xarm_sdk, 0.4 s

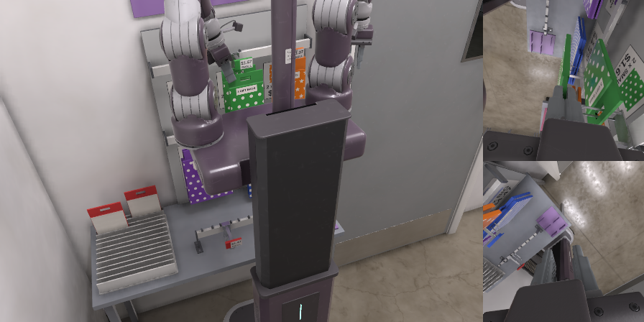R 243 -375 622, 0 -1 -100, -50 -87 0, 26. L 317 23 624, 1 -31 -95, 100 1 0, 4. Base. Camera -819 320 1184, 76 -21 -61, -31 -95 -6
right.set_servo_cartesian([243.3, -375.4, 622.0, 179.8, -0.4, -29.9])
right.set_gripper_position(231)
left.set_servo_cartesian([317.3, 23.3, 624.1, 179.8, 18.1, 90.7])
left.set_gripper_position(39)
base.move(0.0, 0.0, 0.0)

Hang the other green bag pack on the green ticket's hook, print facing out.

right.set_servo_cartesian([244.1, -375.5, 621.8, 179.6, -0.4, -29.9])
left.set_servo_cartesian([361.0, 24.1, 618.2, 179.3, 18.1, 90.5])
left.set_gripper_position(3)
